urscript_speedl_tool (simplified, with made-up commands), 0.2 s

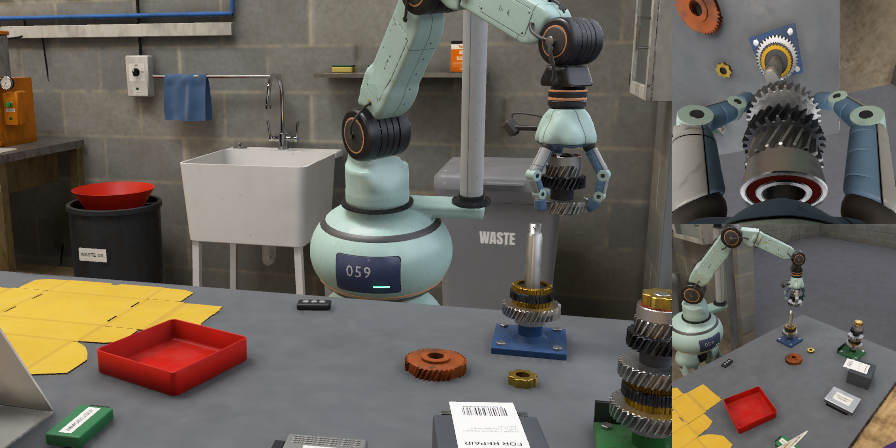R 365 237 1227, 0 100 0, 87 0 49, 74, tips 0 -45 146, 39 23 146, -39 23 146. Base. Camera 487, 0 22 98, 100 1 0

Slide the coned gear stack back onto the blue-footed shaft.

speedl(in_tool([0.071, -0.101, 0.015, 0.00, 0.00, 0.09]), a=5)
rq_move(149)
set_thumb([0.000, 0.000, 0.000])
set_index([0.000, 0.000, 0.000])
set_middle([0.000, 0.000, 0.000])
set_base([0.000, 0.000, 0.00])
